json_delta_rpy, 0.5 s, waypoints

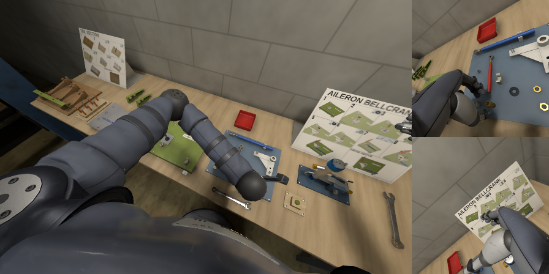R 462 -384 359, 58 69 -43, 63 -72 -29, 96, tips 15 -12 123, 21 106 124, 4 106 125, -13 107 122, -28 104 102. L 345 -40 61, 0 0 -100, -94 -35 0, 28, tips 15 -25 125, 23 -68 126, 6 -69 126, -10 -40 66, -21 -39 60. Base. Head 17 56. Camera 119 20 613, 54 16 -83, 29 -96 0

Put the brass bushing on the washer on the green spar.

{"right": {"position": {"x": 0.0, "y": 0.0, "z": -0.1}}, "left": {"position": {"x": 1.5, "y": 1.0, "z": -34.4}, "rotation": {"roll": -0.1, "pitch": 0.0, "yaw": 0.0}, "thumb": {"thumb_x": 0.0, "thumb_y": 0.0, "thumb_z": 0.3}, "index": {"index_x": 0.0, "index_y": 0.1, "index_z": 0.0}, "ring": {"ring_x": -0.1, "ring_y": 0.0, "ring_z": 0.1}, "little": {"little_x": 0.3, "little_y": 0.0, "little_z": 0.1}}, "base": {"forward": -0.1, "left": 0.0, "turn_left": 0.0}}
